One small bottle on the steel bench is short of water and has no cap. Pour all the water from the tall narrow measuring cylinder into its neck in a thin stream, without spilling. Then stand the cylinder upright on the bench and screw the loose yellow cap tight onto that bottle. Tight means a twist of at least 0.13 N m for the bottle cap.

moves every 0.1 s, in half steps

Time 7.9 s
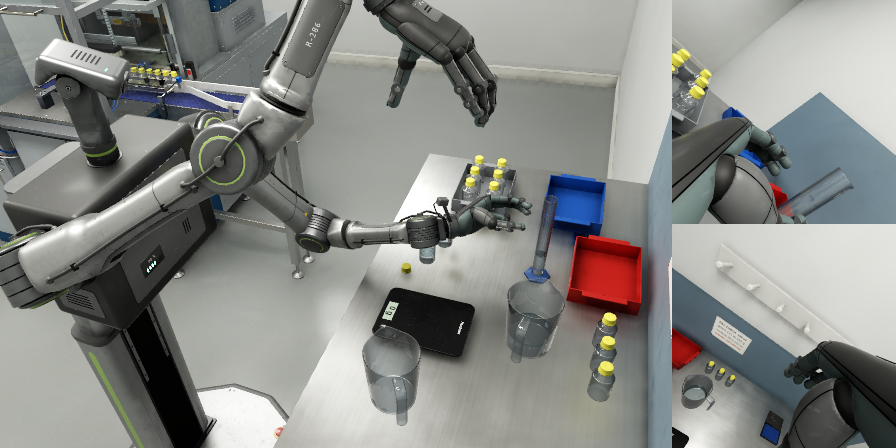C538 R531598443500600500592500462114t518487647i525624648m505625649r485625645l467623622e453607431 L598724529591501459459500409057t518482648i528407649m507407649r488452579l475453571e465750561

hold
hold
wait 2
L501500496t500498500i500501500m500501500
L509506493t500493500i500503500m500503500r500500498l500500499
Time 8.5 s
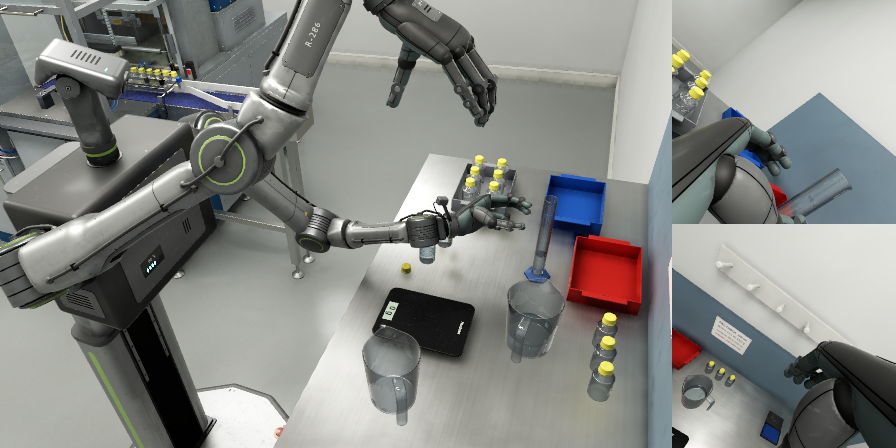C538 R531598443500600500592500462114t518487647i525624648m505625649r485625645l467623622e453607431 L598723529591501459459500409057t518481648i528407649m507407649r488452579l475453571e465750561

L521518486t500498500r499500500l500501500
L533526483t500494500i500504500m500503500r500500499l500500499
L540530479499502498500t500500501i500501500m500501500r500500501l500500501
L542526478t500498500i500502500m500501500
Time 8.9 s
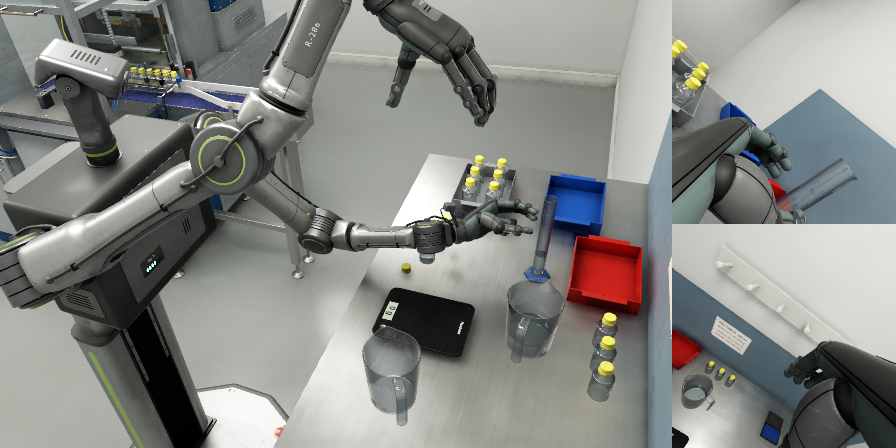C538 R531598443500600500592500462114t518487647i525624648m505625649r485625645l467623622e453607431 L603727526591500459459500409047t518476648i528411649m507410649r488452578l475453570e468748558

L536520480t501489498i500507499m500506499r500500498l500500498
L528512482t500498500i500503500m500503500r499500500l501500500
L519506486t500499500i500501500m500501500r500500501
L514500490t499504501m500500501l500500501
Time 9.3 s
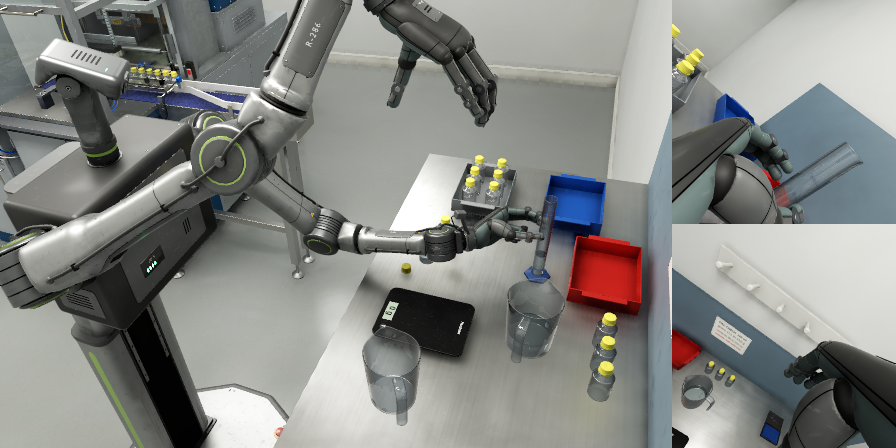C538 R531598443500600500592500462114t518487647i525624648m505625649r485625645l467623622e453607431 L608731523591499458458500409040t518472648i528415649m507414649r488452578l475454571e472746554

hold
hold
hold
Lt500498500i500501500m500502500
Lt500494500i500504500m500506500
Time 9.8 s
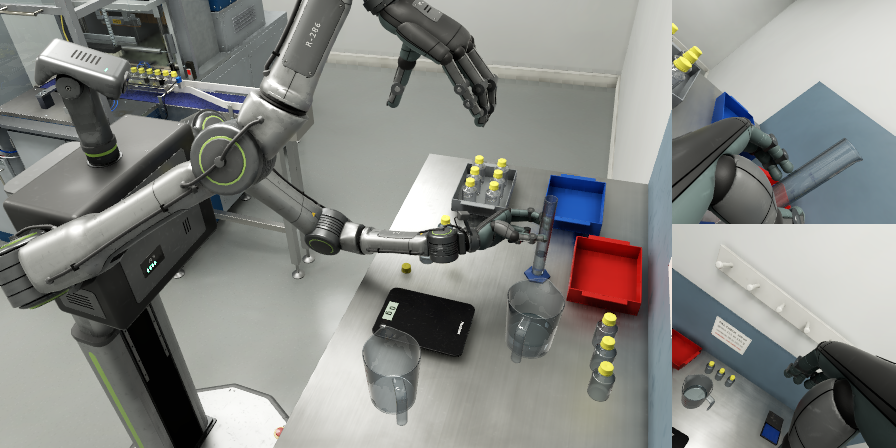C538 R531598443500600500592500462114t518487647i525624648m505625649r485625645l467623622e453607431 L610731523591500458458500409041t518473648i528415649m507415649r488452579l474454571e473745553

Li500504500
Lt500495500i500505500m500506500
Lt500496500i500505500m500506500
Lt500500499i500505500m500502500
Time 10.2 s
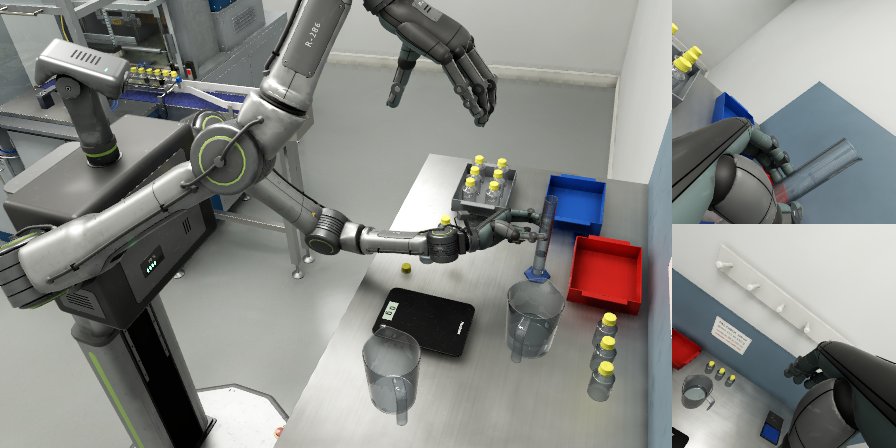C538 R531598443500600500592500462114t518487647i525624648m505625649r485625645l467623622e453607431 L610731523591500458458500409029t518468648i528421649m507421650r488452579l474454571e473745553

Li500505500m500500499
Lt501491498i500502499m500505498r500500499
Lt502475494i499508497m500512496r500500497l501499497
Lt503464487i498514495m499517493r500500496
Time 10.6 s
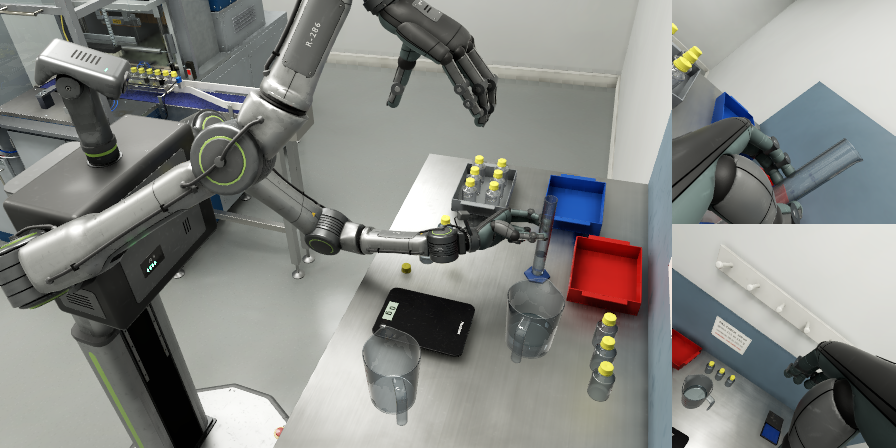C538 R531598443500600500592500462114t518487647i525624648m505625649r485625645l467623622e453607431 L610731523591500458458500409026t518467648i528423649m507423649r488452578l475453570e473745553

Lt504463486i498517495m499518492r500500496l501499497
Lm499519492r500500497l501500497
Li497517494r500500497l500500497
Li497517494r500500497l500500497
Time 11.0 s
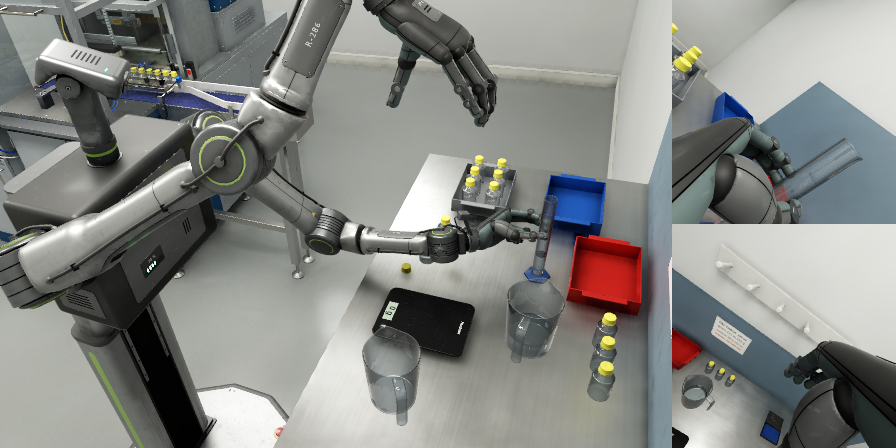C538 R531598443500600500592500462114t518487647i525624648m505625649r485625645l467623622e453607431 L610731523591500458458500409025t518466648i528423649m507423649r489452573l475453566e473745553

Lr500499497l500499497
Lr500499497l500499497
hold
L498492501r499499498l500499498
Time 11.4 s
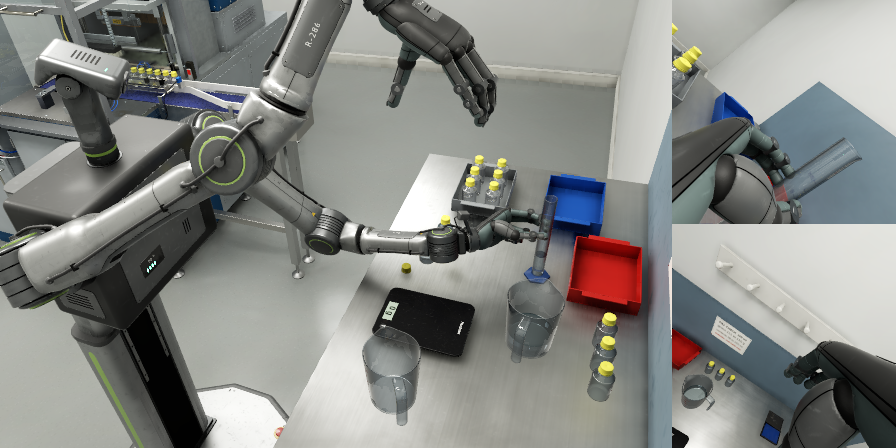C538 R531598443500600500592500462114t518487647i525624648m505625649r485625645l467623622e453607431 L610731523591500458458500409025t518466648i528424649m507424649r489452569l474451562e473745553

L498482501
L498462501
L498436499r500498499
L496412499
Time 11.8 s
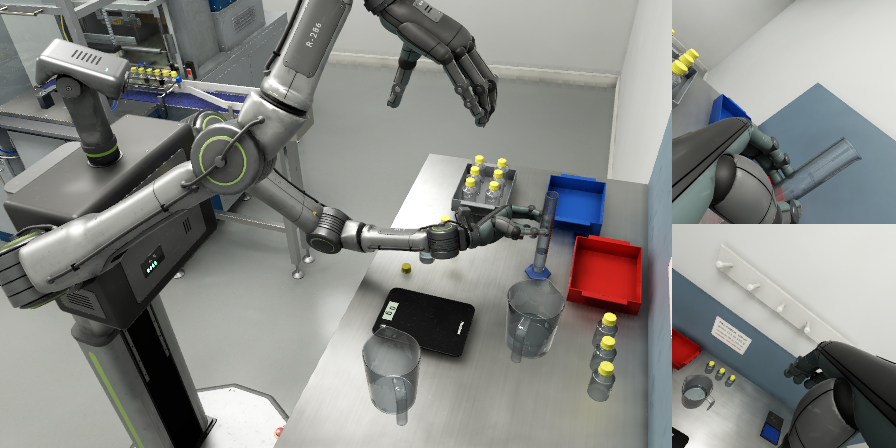C538 R531598443500600500592500462114t518487647i525624648m505625649r485625645l467623622e453607431 L610727523591500458458500409025t518466648i528424649m507424649r488450568l474451561e474744554

L496392499
L496380499
L496376499
L488386501504498499500
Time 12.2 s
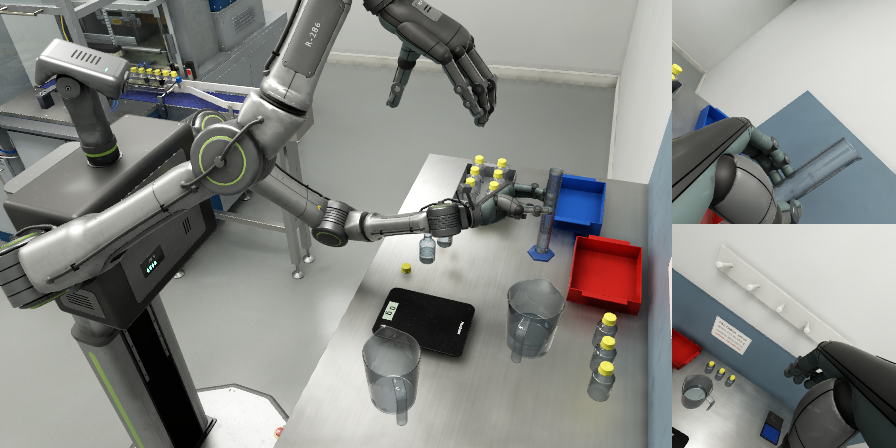C538 R531598443500600500592500462114t518487647i525624648m505625649r485625645l467623622e453607431 L610709523591500458458500409025t518466648i528424649m507424649r488449567l474451561e479740556

L476400511510498499500
L454426523518494497500
L432452540526492497500
L411478552536488496500
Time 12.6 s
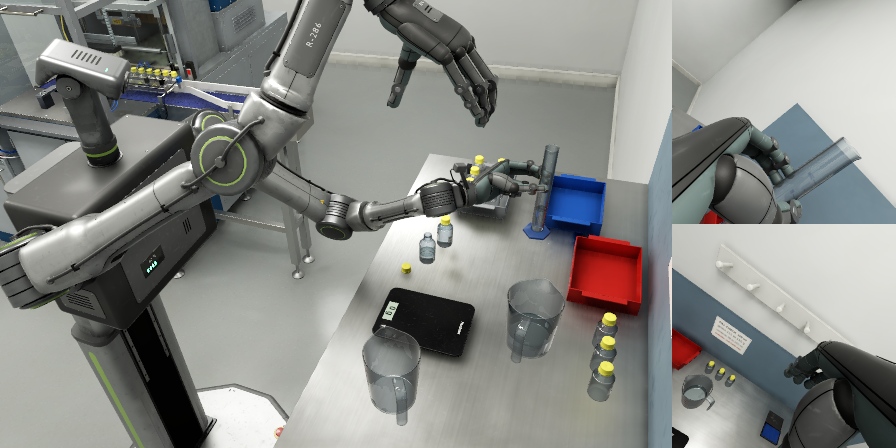C538 R531598443500600500592500462114t518487647i525624648m505625649r485625645l467623622e453607431 L604696526592503461460507408025t518466648i528424649m507424649r488449567l474451561e480738560

L397496562542488495500
L388506566546486493500
L384512568546486493500
L384514568546484493500
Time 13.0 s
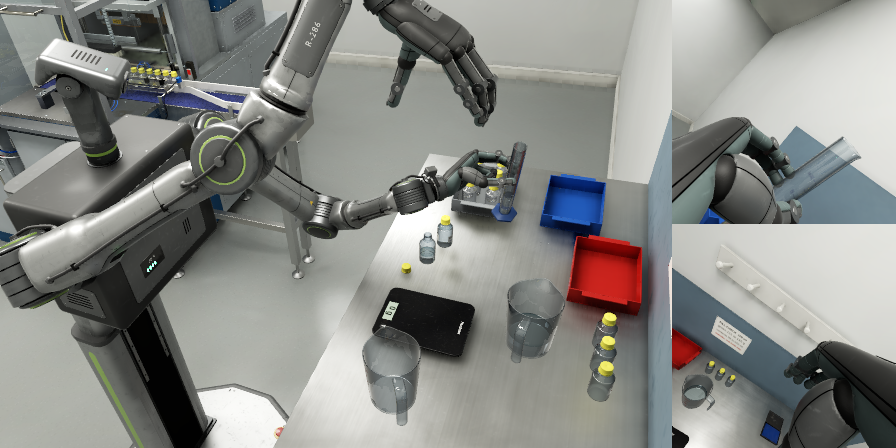C538 R531598443500600500592500462114t518487647i525624648m505625649r485625645l467623622e453607431 L587696537595510469468531410025t518466648i528424649m507424649r488449567l474451561e468746571

L384514568546484495500t503463485r500499499
L384514568548484495500
L382514570548486495500
L382514570548486493500
